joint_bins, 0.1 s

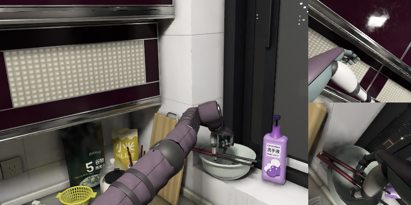R joints -96 -50 -122 41 -71 52 27, 321 -967 98, 0 -2 -100, 31 -95 2, 54, tips 15 8 139, 24 76 141, 6 77 140, -9 32 70, -22 32 62. L joints -39 -31 -4 117 109 -12 -62, 423 43 563, 53 -84 -12, -81 -46 -37, 114, tips 15 24 137, 21 -109 141, 4 -109 141, -13 -110 136, -28 -111 118. Torso joints 587. Camera -452 -84 644, 78 -57 -26, -60 -80 -5

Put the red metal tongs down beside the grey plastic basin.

128 128 128 128 128 128 128 118 128 128 128 128 128 128 128 128 128 128 128 128 128 128 128 128 128 128 128 128 128 128 255 128 128 128 128 128 128 128 128 128 128 128 128 128 128 128 128
